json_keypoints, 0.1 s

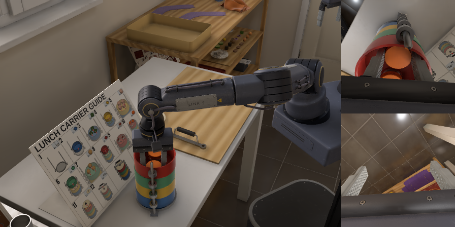R 402 -305 279, 0 0 -100, 0 100 0, 110. L 53 761 165, 1 0 -100, 40 92 0, 46. Base. Camera -680 1099 918, 72 -39 -58, -48 -88 -1
{"right": {"points": [402.3, -305.3, 398.7, 402.1, -370.3, 278.8, 402.1, -240.3, 278.7]}, "left": {"points": [52.1, 761.4, 285.1, 66.2, 791.6, 165.2, 39.9, 731.1, 165.0]}, "base": [0.0, 0.0, 0.000]}

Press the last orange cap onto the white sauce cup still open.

{"right": {"points": [402.3, -305.4, 398.9, 402.1, -370.3, 278.8, 402.1, -240.3, 278.9]}, "left": {"points": [51.8, 761.3, 284.2, 68.9, 797.8, 164.3, 37.0, 724.7, 164.0]}, "base": [0.0, -0.1, 0.000]}
